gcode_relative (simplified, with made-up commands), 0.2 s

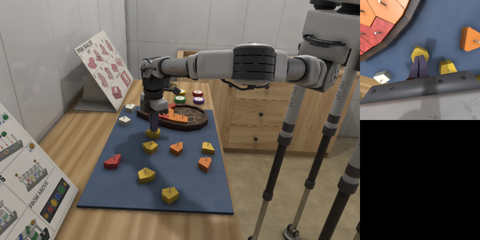R 706 -223 45, -1 0 -100, -24 97 0, 2. Base. Camera 967 584 531, -36 -80 -47, -92 39 5

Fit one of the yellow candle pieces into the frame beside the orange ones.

G91 G1 X0.0 Y-0.2 Z11.8 A0.0 B0.0 C-0.2 S0.2
